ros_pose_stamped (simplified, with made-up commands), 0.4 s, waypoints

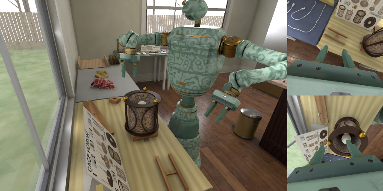R 517 -160 370, 25 15 -96, -96 15 -23, 70. L 484 337 283, 59 -22 -78, -35 -94 0, 47. Base. Camera 1152 499 698, -68 -58 -45, -66 75 2
right_pose: {position: {x: 0.5174, y: -0.1602, z: 0.3697}, orientation: {x: -0.653, y: 0.743, z: -0.027, w: 0.145}}
right_gripper: {position: 0.0704}
left_pose: {position: {x: 0.4842, y: 0.3369, z: 0.2834}, orientation: {x: 0.929, y: -0.167, z: 0.326, w: 0.057}}
left_gripper: {position: 0.0466}
base: {forward: 0.0000, left: 0.0000, turn_left: 0.000}

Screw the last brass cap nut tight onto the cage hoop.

finished: true
